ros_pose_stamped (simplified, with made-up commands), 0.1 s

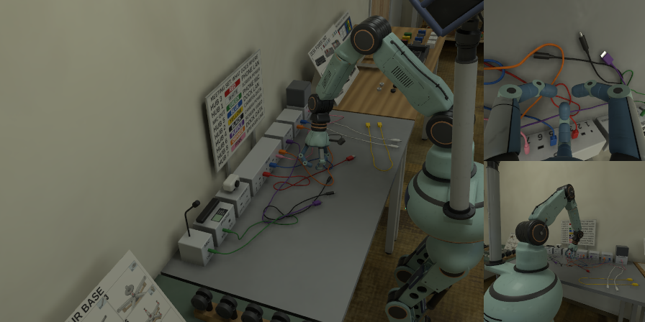R 437 -29 871, -2 32 -95, 40 87 29, 25, tips 0 -20 133, 18 10 133, -18 10 133. Base. Camera -65 1486 1977, 40 -73 -55, -90 -42 -9
pose: {position: {x: 0.4372, y: -0.0292, z: 0.8710}, orientation: {x: -0.200, y: -0.966, z: -0.159, w: 0.043}}
gripper: {position: 0.0253}
thumb: {thumb_x: 0.0000, thumb_y: -0.0205, thumb_z: 0.1330}
index: {index_x: 0.0180, index_y: 0.0105, index_z: 0.1331}
middle: {middle_x: -0.0178, middle_y: 0.0105, middle_z: 0.1329}
base: {forward: 0.0000, left: 0.0000, turn_left: 0.000}

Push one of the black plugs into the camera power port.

pose: {position: {x: 0.4278, y: -0.0134, z: 0.8678}, orientation: {x: -0.078, y: -0.986, z: -0.135, w: 0.062}}
index: {index_x: 0.0181, index_y: 0.0106, index_z: 0.1331}
middle: {middle_x: -0.0182, middle_y: 0.0102, middle_z: 0.1332}
